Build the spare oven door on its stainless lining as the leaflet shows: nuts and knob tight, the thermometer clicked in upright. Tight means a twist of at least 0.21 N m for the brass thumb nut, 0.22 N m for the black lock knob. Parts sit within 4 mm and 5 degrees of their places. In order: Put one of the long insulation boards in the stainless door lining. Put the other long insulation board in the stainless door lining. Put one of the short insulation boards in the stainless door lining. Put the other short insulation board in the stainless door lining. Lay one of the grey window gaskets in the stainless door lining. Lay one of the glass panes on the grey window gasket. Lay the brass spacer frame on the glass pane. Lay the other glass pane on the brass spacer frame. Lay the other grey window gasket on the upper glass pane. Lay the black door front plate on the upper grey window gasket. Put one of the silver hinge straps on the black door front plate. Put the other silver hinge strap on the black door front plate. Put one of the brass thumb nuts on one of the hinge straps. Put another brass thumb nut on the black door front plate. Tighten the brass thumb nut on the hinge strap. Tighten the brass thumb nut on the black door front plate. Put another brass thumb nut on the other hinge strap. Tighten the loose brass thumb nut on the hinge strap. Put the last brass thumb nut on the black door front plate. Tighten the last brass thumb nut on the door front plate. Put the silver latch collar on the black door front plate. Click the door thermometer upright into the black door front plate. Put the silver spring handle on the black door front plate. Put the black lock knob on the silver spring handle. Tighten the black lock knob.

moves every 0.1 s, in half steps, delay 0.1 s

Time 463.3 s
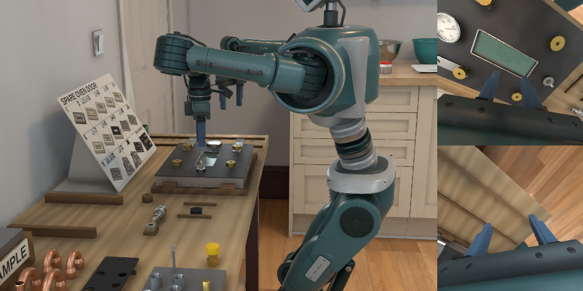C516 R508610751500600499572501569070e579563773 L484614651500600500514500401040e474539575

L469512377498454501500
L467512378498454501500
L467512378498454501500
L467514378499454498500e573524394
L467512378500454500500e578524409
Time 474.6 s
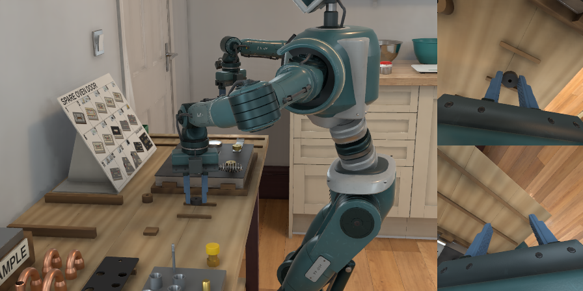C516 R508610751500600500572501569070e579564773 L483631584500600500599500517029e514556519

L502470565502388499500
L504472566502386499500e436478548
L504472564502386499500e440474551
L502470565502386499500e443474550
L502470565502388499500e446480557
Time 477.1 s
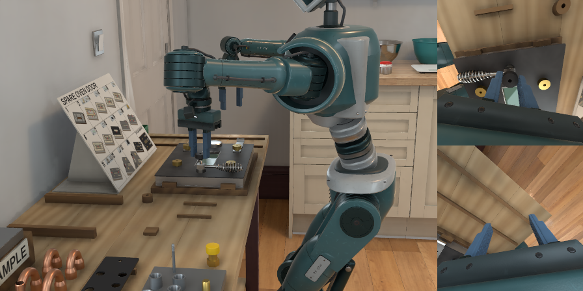C516 R508610751500600500572501569070e579563773 L484616625500600500412500547029e481545552

L500512500
L500500500
hold
hold
hold
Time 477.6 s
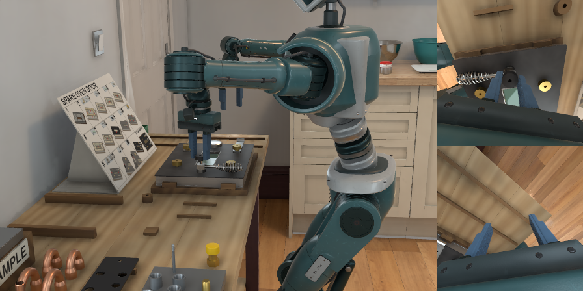C516 R508610751500600500572501569070e579563773 L484617625500600500412500547029e481546552

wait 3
L500502500
L500506500
L500508500
hold
hold
L499502498
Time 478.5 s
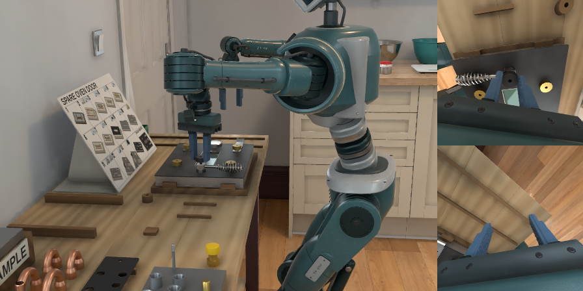C516 R508610751500600500572501569070e579563773 L484618625500600500412500547029e481546552

L499506498
L499508498
L497508499
hold
hold
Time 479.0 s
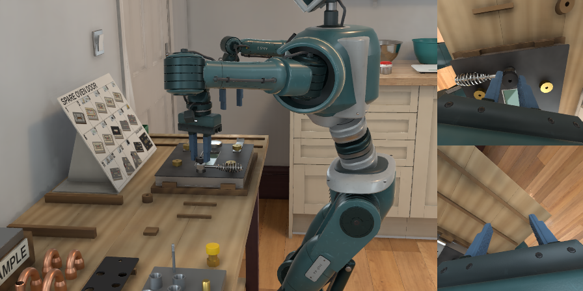C516 R508610751500600499572501569070e579563773 L484618625500600501412500547029e481546552

L497506499
hold
L499506498
hold
L499506496
L497506497
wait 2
L495506498
L494508500
L496506499
L496506501
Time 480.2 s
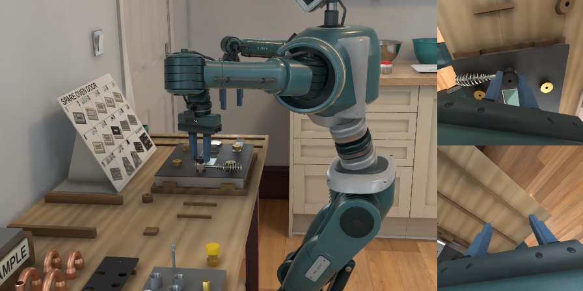C516 R508610751499600500572501569070e579563773 L484618625500600500412500547029e481546552

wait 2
L499506503
L501506502
L500506500
L502506499
hold
L503506497
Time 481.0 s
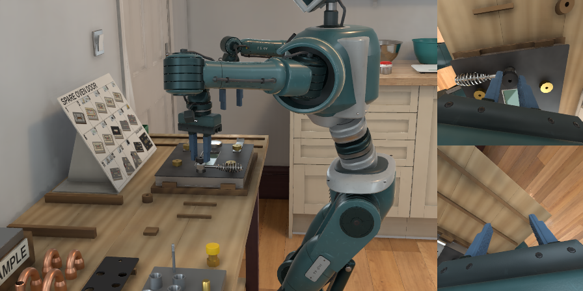C516 R508610751500600500572501569070e579563773 L484618625500600500412500547029e480546552

hold
L502506495
L500506494
hold
L499508492
L497508492
L495508491
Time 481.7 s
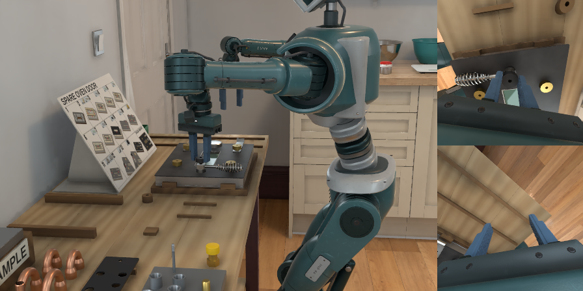C516 R508610751500600499572501569070e579563773 L484618625500600501412499547029e481547551

hold
L494508494
L494508496
L495508498
L497506499
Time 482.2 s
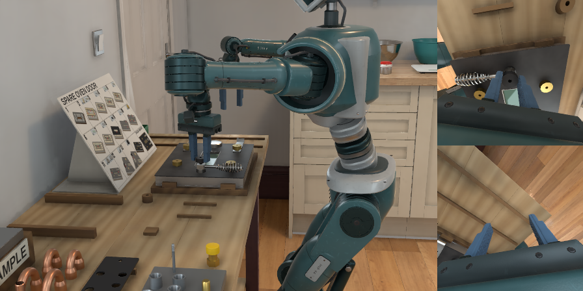C516 R508610751499600499572501569070e579563773 L484618625500600501412500548029e481547551

L498506501
L501508502
L503506501
hold
hold
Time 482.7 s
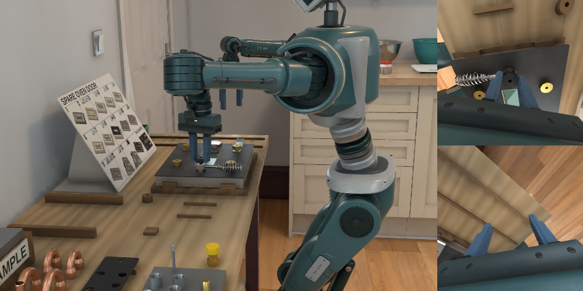C516 R508610751500600500572501569070e579563773 L484618625500600500412500547029e480547552

L503506503
L502506506
L504506505
L505506507
L507506508
L508506510
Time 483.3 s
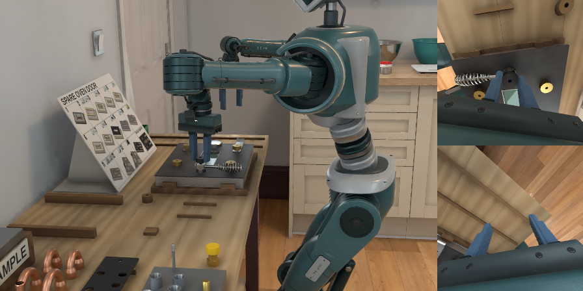C516 R508610751500600500572501569070e579563773 L484618625499600499412500547029e480546553

L507506508502502499500
L506506504500502500500
L504504501
L502504499499500498500
L501502497
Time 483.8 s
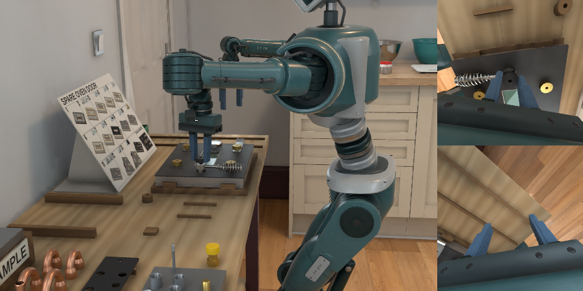C516 R508610751500600500572501569070e579563773 L484619625499600498412499548029e480546553

L501498496
L498498494
L498500494
L498504494
L498508494
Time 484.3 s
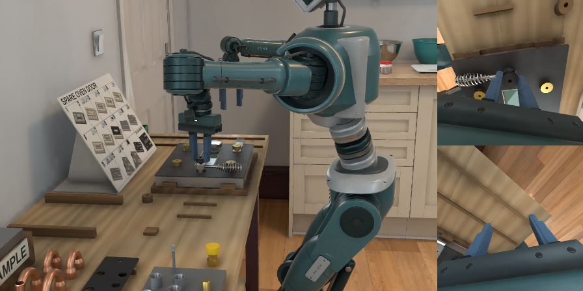C516 R508610751500600499572501569070e579563773 L484619625499600499412500548029e480547553

L498510494
hold
L499510496
L495508493
L493508492498500501500
hold
L493506492
L494506494
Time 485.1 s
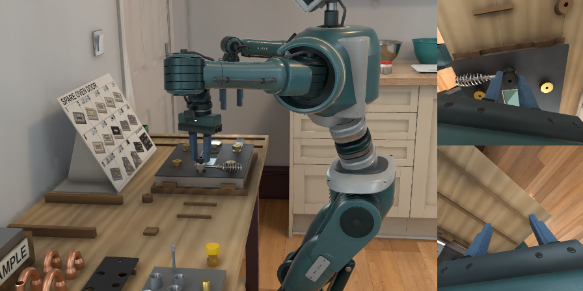C516 R508610751500600499572501569070e579563773 L484619625500600499412500548029e480547552

L497508497498500501500
L497508499499500498500
L497506499
L497504497
L497502497
L497500499
hold
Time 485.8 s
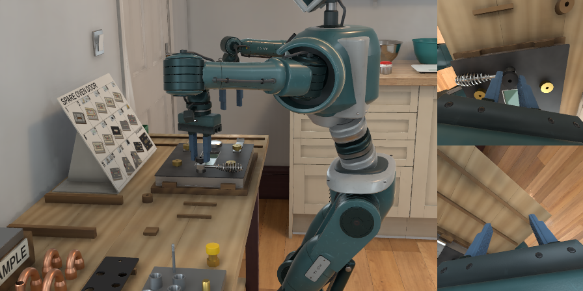C516 R508610751500600499572501569070e579563773 L484619625500600499412501548029e480547552

L499504498
L499506498
L499508498
L502508499
L504508499
L506506498
L508506497
L509506495
L511506494
